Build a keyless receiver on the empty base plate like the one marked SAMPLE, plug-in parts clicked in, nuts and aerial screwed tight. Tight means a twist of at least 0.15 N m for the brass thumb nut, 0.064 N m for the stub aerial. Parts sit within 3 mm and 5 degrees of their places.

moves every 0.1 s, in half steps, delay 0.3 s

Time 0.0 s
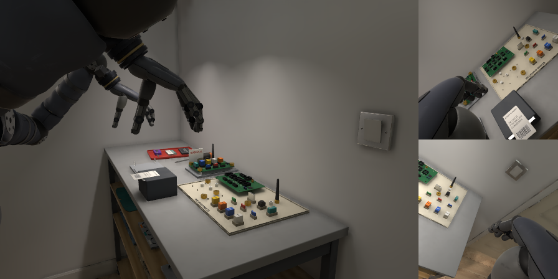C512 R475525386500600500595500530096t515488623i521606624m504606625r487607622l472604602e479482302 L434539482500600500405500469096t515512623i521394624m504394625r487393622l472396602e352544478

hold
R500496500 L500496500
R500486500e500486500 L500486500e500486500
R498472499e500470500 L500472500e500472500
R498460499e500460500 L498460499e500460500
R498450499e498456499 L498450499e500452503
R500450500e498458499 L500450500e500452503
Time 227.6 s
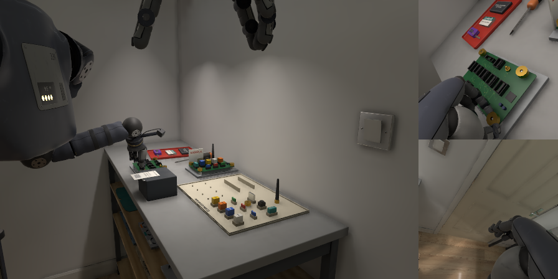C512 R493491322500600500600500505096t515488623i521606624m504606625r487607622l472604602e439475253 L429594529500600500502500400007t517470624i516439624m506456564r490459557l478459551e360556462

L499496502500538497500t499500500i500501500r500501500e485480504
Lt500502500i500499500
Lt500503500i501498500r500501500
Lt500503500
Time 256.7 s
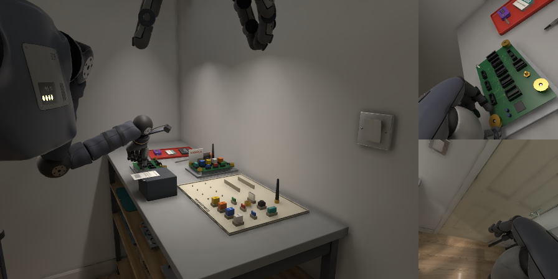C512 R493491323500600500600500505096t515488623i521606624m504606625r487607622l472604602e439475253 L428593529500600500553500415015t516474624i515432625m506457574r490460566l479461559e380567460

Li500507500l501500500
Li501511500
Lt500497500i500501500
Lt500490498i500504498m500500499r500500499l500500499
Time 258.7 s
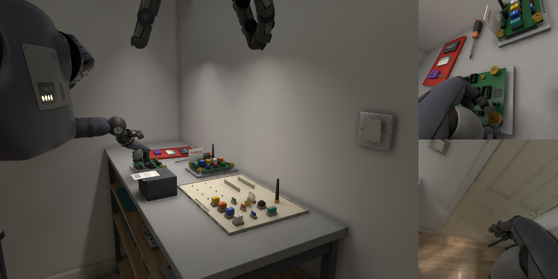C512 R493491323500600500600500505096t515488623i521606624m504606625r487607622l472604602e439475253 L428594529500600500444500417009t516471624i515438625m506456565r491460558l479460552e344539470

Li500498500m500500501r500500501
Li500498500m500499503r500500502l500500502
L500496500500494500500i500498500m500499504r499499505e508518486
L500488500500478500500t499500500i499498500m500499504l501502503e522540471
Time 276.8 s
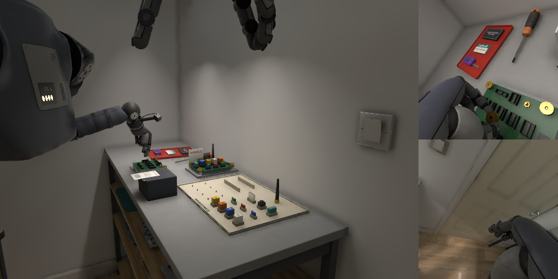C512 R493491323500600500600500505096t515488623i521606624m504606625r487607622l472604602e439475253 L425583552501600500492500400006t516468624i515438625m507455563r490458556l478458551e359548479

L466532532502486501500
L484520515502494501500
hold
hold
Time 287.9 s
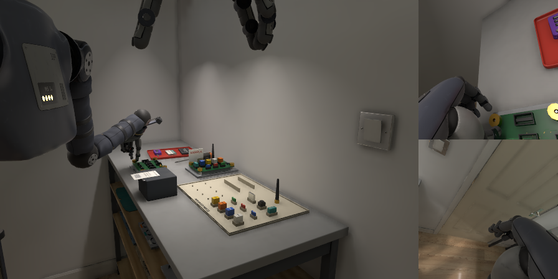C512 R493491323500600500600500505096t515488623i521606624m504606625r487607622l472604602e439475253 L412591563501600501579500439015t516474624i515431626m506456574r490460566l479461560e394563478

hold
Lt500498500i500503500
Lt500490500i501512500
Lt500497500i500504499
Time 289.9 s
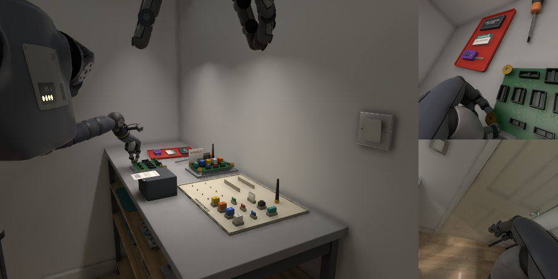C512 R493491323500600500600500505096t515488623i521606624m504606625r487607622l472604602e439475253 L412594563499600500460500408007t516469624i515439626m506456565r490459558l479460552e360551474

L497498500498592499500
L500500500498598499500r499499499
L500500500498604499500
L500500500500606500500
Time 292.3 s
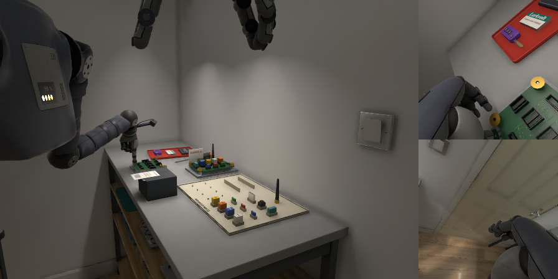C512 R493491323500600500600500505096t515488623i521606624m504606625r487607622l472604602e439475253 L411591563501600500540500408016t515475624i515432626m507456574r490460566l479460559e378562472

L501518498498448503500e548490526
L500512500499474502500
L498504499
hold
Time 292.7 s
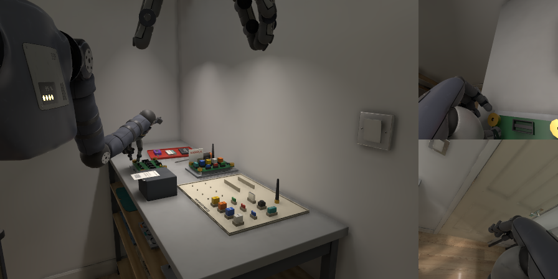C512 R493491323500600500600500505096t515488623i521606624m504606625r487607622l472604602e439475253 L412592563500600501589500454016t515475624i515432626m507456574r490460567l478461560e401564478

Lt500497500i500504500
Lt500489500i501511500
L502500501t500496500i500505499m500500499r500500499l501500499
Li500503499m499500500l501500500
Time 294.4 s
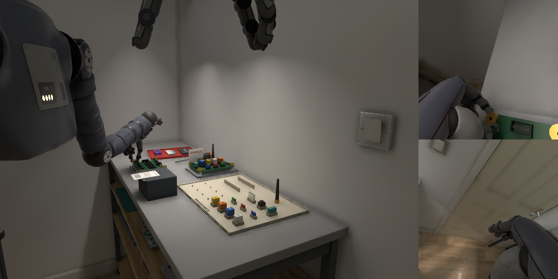C512 R493491323500600500600500505096t515488623i521606624m504606625r487607622l472604602e439475253 L412594563500600500587500451007t515469624i516439626m506456567r490460559l479460553e401563479

L500500500500538500500
L500500500498562499500
L502500501498588499500m500499500r500499499l500499499e405490476
L500500500501600498500
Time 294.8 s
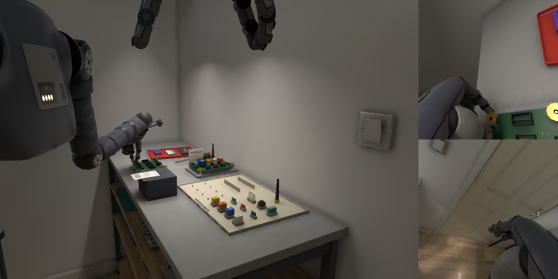C512 R493491323500600500600500505096t515488623i521606624m504606625r487607622l472604602e439475253 L412594563499600500571500429007t515469624i516439626m506456563r490459557l478459552e394565475

L500500500500604497500
L500500500500604497500
L503500500500604497500
L501500498500602497500
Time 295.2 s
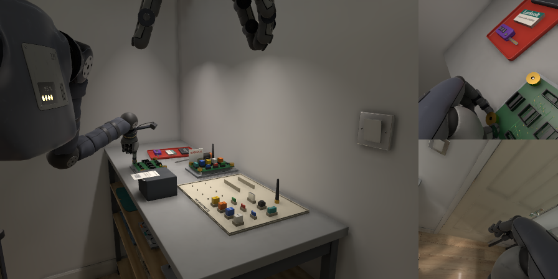C512 R493491323500600500600500505096t515488623i521606624m504606625r487607622l472604602e439475253 L412594563499600499516500401007t515469624i515439626m506455563r490458556l478458551e378562472

L500500500500596497500
L500500500500594497500
L501500498498594499500e499456554
L501500498500598500500
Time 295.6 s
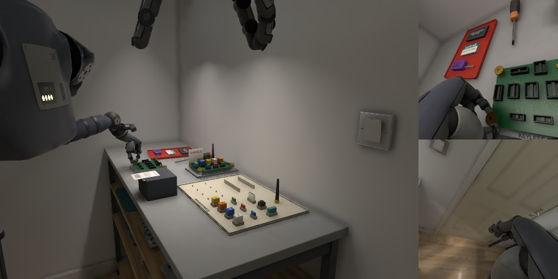C512 R493491323500600500600500505096t515488623i521606624m504606625r487607622l472604602e439475253 L412594563499600500435499424007t515469624i515439626m506455563r490458556l478458551e355545478

L501500498498602499500
L501500498498604499500
L501500498500606497500
L501498498501582498500t500494498i501507498
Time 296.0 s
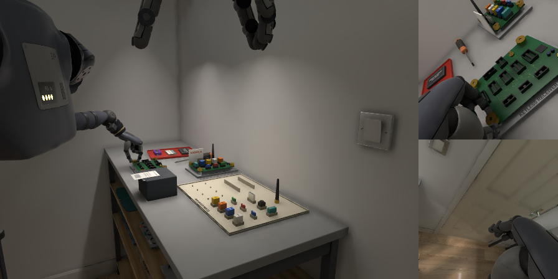C512 R493491323500600500600500505096t515488623i521606624m504606625r487607622l472604602e439475253 L412594563499600499401499488007t515469624i515439626m506455563r490458556l478458551e358537492

L500496500500538500500t500499500i500499500
Lt500501500i500498500
Lt500502500i500497500
Lt500503500i500497500
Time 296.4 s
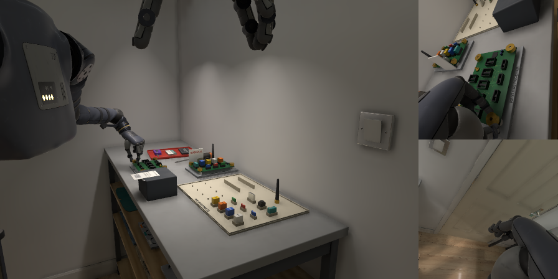C512 R493491323500600500600500505096t515488623i521606624m504606625r487607622l472604602e439475253 L412594563500600500409500542008t515470624i515439626m506455563r490458556l478458551e368531503

Lt500505500i500494500m500500502r500501502l500501501
Lt500503500i500496500m500502506r500503503l501503503
Lt500501500m500501504r500501506l500501504
Lm500502505r500501504l500501503
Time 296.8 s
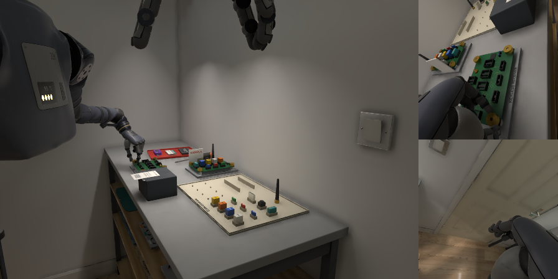C512 R493491323500600500600500505096t515488623i521606624m504606625r487607622l472604602e439475253 L412593563500600499410500543013t515473624i515435626m506455563r490458556l478458551e369530505

Lm500502504r500501503l501500505
L500496500500492500500r500500502
L500488500500478500500m500500502r500500502l501500504
L499486502500452500500m500499502r500500502l500500502
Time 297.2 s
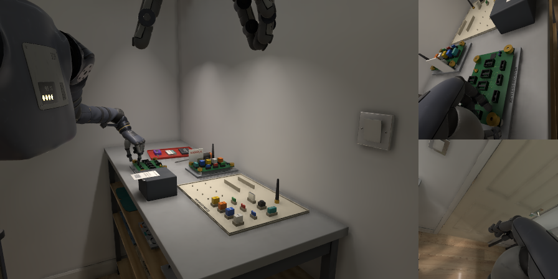C512 R493491323500600500600500505096t515488623i521606624m504606625r487607622l472604602e439475253 L412593563500600499410500543015t515475624i516431626m506458570r490460562l478460556e369530505

L497492500500420500500r500500502
L498498499502398501500m500499502
L501498498502392501500e452540418
L501498498500396500500r500499501e476550422
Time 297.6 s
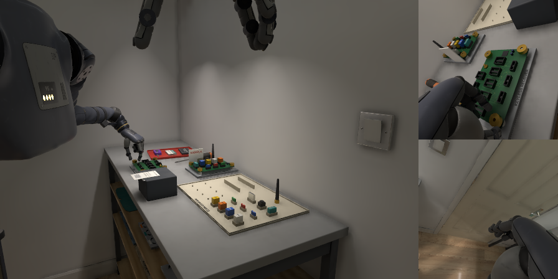C512 R493491323500600500600500505096t515488623i521606624m504606625r487607622l472604602e439475253 L412591564500600499400500508015t515475624i516431626m506458572r491461565l479461559e361534496

L502500501501400498500
L502502501500400500500e514550445
L502502501500398500500
L500500500500396500500
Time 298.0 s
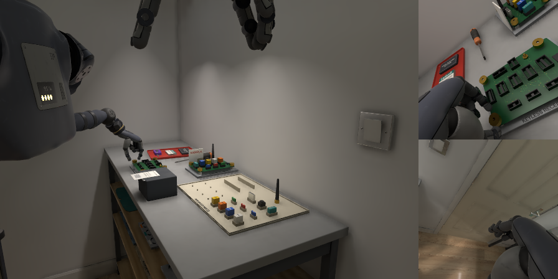C512 R493491323500600500600500505096t515488623i521606624m504606625r487607622l472604602e439475253 L412591563500600499424499434015t515475624i516431626m506457574r491460566l479461559e355544480

L500500500500396500500
L502502501499394502500
L500502500498392503500
L500502500498392503500
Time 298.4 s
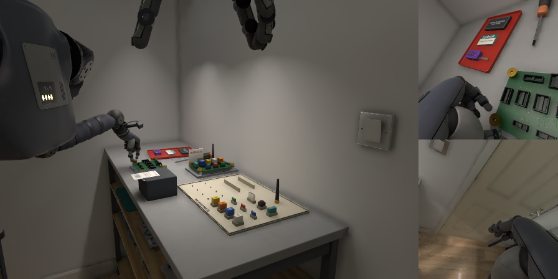C512 R493491323500600500600500505096t515488623i521606624m504606625r487607622l472604602e439475253 L412591563501600500492500400015t515475624i516431626m506457574r491460566l479461559e367557472

L500502500498392503500
L500504500498400503500
L501512498498428503500
L501518498498456503500
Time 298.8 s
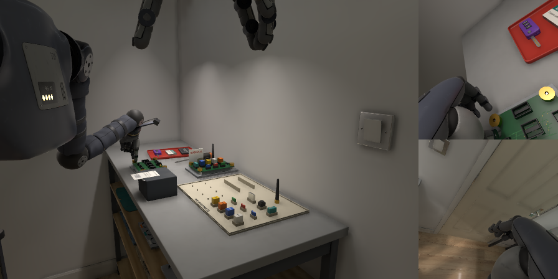C512 R493491323500600500600500505096t515488623i521606624m504606625r487607622l472604602e439475253 L411591564501600500567499426015t515475624i516431626m506457574r491460566l479461559e391564476

L500512500499480502500
hold
L498500499
Lt500495500i500507499
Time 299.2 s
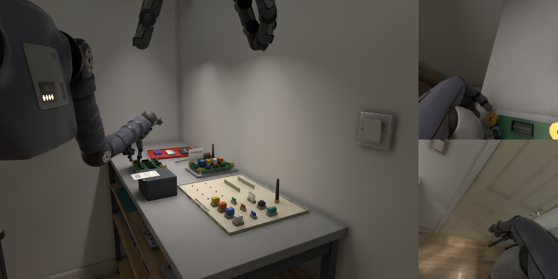C512 R493491323500600500600500505096t515488623i521606624m504606625r487607622l472604602e439475253 L412594564500600500590500457015t515475624i516431626m506457574r491460566l479461559e403563480

Lt500493500i500508499
Lt500495499r500500499l500500499
Lt500501500i500503500r499500500l500501500
Lt500497499i500503499
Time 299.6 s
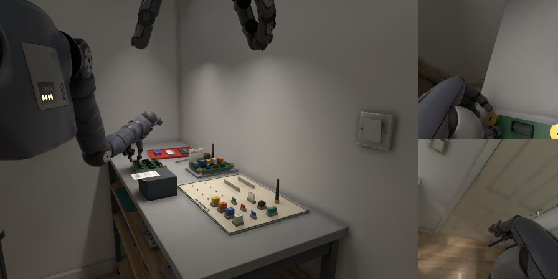C512 R493491323500600500600500505096t515488623i521606624m504606625r487607622l472604602e439475253 L412594563500600500590500456009t515471624i516437625m506457574r491460566l479461559e402563480

Lt501492498i501508498m500500498r500500498l500500498
Lt501487496i502511496m500500497r500500497l501500497
Lm500500497
L500500500500512500500t501488497i502511497m500500497r500500497l501499497
L500500500500552500500m500500497r500500497e443508479
L500498500500588500500m500500497l500500498
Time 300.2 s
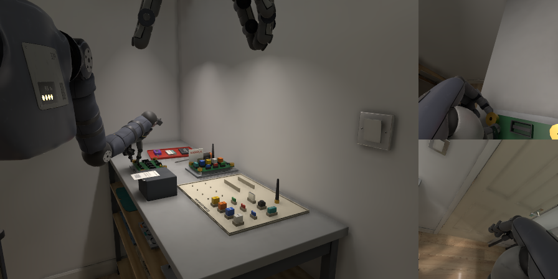C512 R493491323500600500600500505096t515488623i521606624m504606625r487607622l472604602e439475253 L412594563500600500590500456007t515470624i516439625m506457572r490460564l479461558e402563480

L500498500500602497500m500500497r500500497l500500498
L499500502500606497500e391482472
L502500501501606498500i501512496m500500497r500499497l500499498
L502500501501604498500
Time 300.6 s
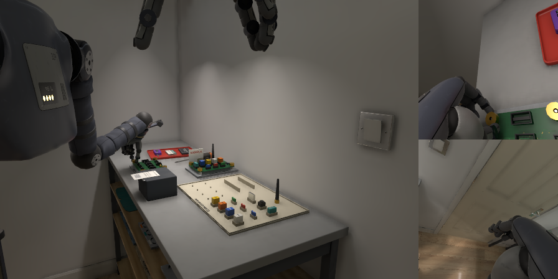C512 R493491323500600500600500505096t515488623i521606624m504606625r487607622l472604602e439475253 L412594563499600499569500427006t516469624i516439625m507457568r490460561l479460555e392564476

L500500500500604497500
L500500500500604497500i502511496m500499498r500499499l500499499
L500500500500600497500
L500500500500596497500e458434549
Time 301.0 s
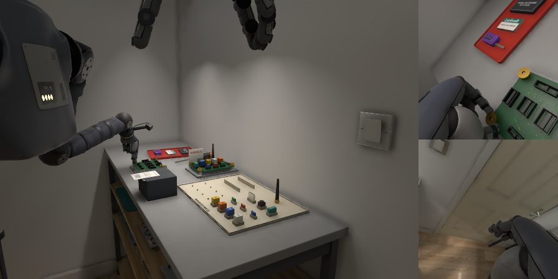C512 R493491323500600500600500505096t515488623i521606624m504606625r487607622l472604602e439475253 L412594563499600499496499400006t516469624i515439625m507457565r490459558l479460552e369558472

L500500500500594497500t500489497m500499499r499499499
L500498500498594499500
L500498500500598500500
L500500500500604497500
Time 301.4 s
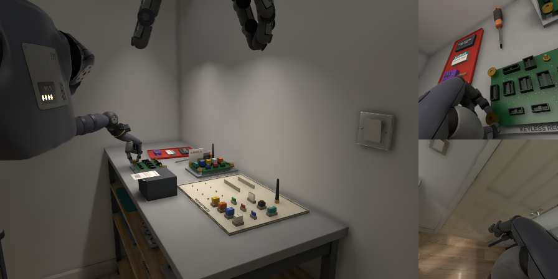C512 R493491323500600500600500505096t515488623i521606624m504606625r487607622l472604602e439475253 L412594563499600500422499437007t516469624i516438625m507456563r490458557l478459551e353540483

L501500498500606497500
L501498498501602498500
L500498500500568500500
L500498500500526500500
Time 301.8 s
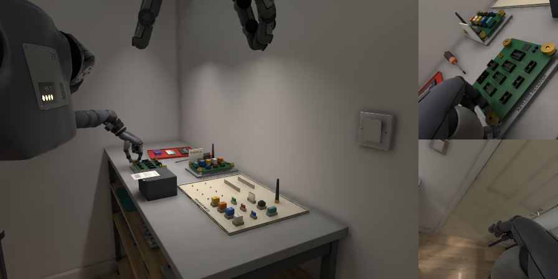C512 R493491323500600500600500505096t515488623i521606624m504606625r487607622l472604602e439475253 L412594563500600499400500498007t516469624i516438625m507455562r490458556l478459551e359535495

L500498500500506500500
hold
L500498500
Lt499491497i501510497
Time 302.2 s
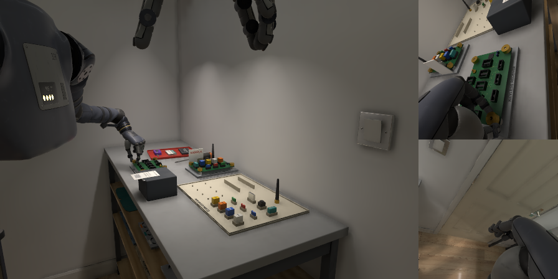C512 R493491323500600500600500505096t515488623i521606624m504606625r487607622l472604602e439475253 L412594563500600500412500547007t516469624i516438625m507455562r490458556l478459551e370529506

Lt500496499i501504499
L500496500502498501500t500501500i500499500
L500490500502488501500t500502500i500498500
L500484500500472500500t500503500i500497500
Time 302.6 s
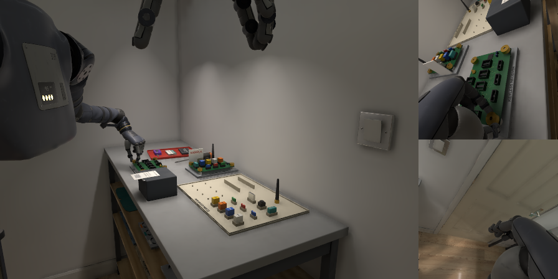C512 R493491323500600500600500505096t515488623i521606624m504606625r487607622l472604602e439475253 L412594563500600499412501547007t516469624i515438625m507455562r490458556l478459551e370529506

L498488499500444500500t500503500i500497500
L498496499500418500500i500497500m500501504r500502502l500501502
L498500499500406500500i500498500m500501506r500502506l500501503
L498498499500404500500t499501500i499498500m500500506l501503504
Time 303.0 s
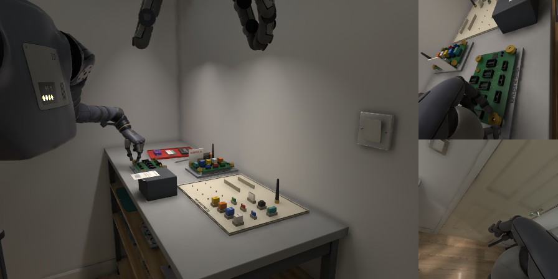C512 R493491323500600500600500505096t515488623i521606624m504606625r487607622l472604602e439475253 L412592564500600500405500533012t516472624i516436625m507455562r490458556l478459551e364531501

L500498500500404500500t499501500m499499504l501501505
L502500501501406498500m499499503r500500502e474524445
L503502500501408498500m500500502r500500502l500499503
L501500498500408500500m500500502l500500502e517550455
